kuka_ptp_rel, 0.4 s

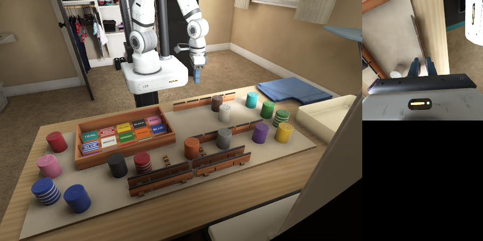R joints -33 11 139 0 31 -45, 335 175 165, -1 -1 -100, -98 22 1, 20. Torso joints 483. Base. Camera 1115 -189 559, -76 27 -59, 36 93 -2

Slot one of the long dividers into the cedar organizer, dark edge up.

PTP_REL {A1 -4.78, A2 11.71, A3 -2.68, A4 0.37, A5 -9.12, A6 -3.37}
